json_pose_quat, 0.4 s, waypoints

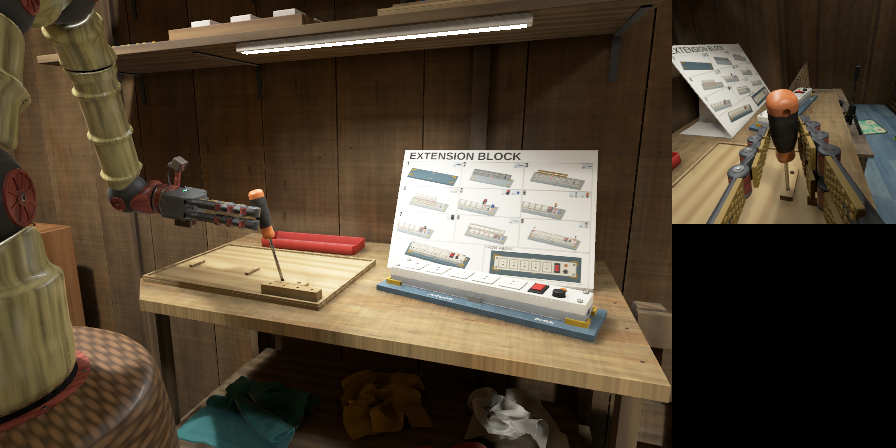R 526 184 956, 49 -86 -16, -87 -49 -1, 32. Base. Camera -48 -530 1130, 74 64 -21, 65 -76 -2
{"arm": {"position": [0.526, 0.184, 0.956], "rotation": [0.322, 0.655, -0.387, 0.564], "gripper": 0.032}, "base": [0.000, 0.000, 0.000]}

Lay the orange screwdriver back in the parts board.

{"arm": {"position": [0.523, 0.188, 0.977], "rotation": [0.323, 0.655, -0.387, 0.562], "gripper": 0.000}}
